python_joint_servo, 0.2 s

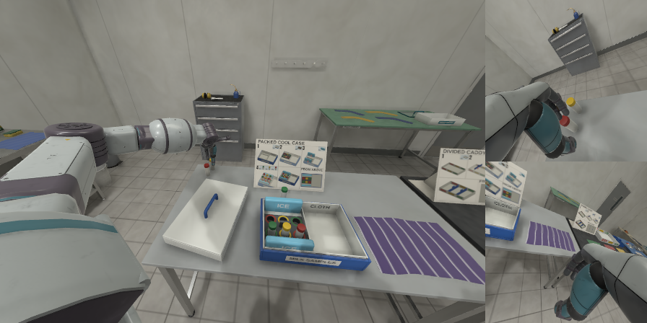R joints 86 102 -82 139 55 -52 51, 460 -424 232, 1 0 -100, 100 0 1, 60, tips 22 18 153, 30 98 155, 6 98 155. L joints 93 77 -90 86 50 -68 82, 679 725 154, -2 0 -100, -48 -88 1, 50, tips 21 -23 153, 30 -93 155, 6 -93 154. Torso joints 524. Base. Head 39 34. Camera 151 56 698, 65 52 -56, 63 -78 0
right.servo_j([1.496, 1.776, -1.428, 2.430, 0.959, -0.900, 0.888])
right.gripper.move(0.060)
right.move_thumb(0.022, 0.018, 0.153)
right.move_index(0.030, 0.098, 0.155)
right.move_middle(0.006, 0.098, 0.155)
left.servo_j([1.621, 1.341, -1.572, 1.501, 0.881, -1.190, 1.431])
left.gripper.move(0.050)
left.move_thumb(0.021, -0.023, 0.153)
left.move_index(0.030, -0.093, 0.155)
left.move_middle(0.006, -0.093, 0.154)
torso.move(0.524)
base.move(0.000, 0.000, 0.000)
head.move(0.678, 0.589)

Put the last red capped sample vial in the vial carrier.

right.move_index(0.030, 0.099, 0.155)
right.move_middle(0.006, 0.099, 0.154)
left.servo_j([1.601, 1.332, -1.559, 1.413, 0.886, -1.146, 1.404])
left.move_index(0.030, -0.093, 0.154)
left.move_middle(0.005, -0.093, 0.154)
